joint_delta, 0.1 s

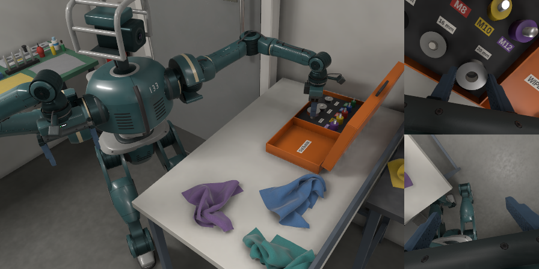R joints 140 59 -96 117 -49 109 -116, 300 -239 291, 0 0 -100, 0 -100 0, 110. L joints 70 105 -72 87 95 -89 27, 269 645 64, -1 0 -100, 71 -71 -1, 49. Torso joints 257. Base. Camera 1107 -211 879, -72 31 -62, 46 88 -9

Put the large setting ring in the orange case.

L498500494501501508500491 B500500500
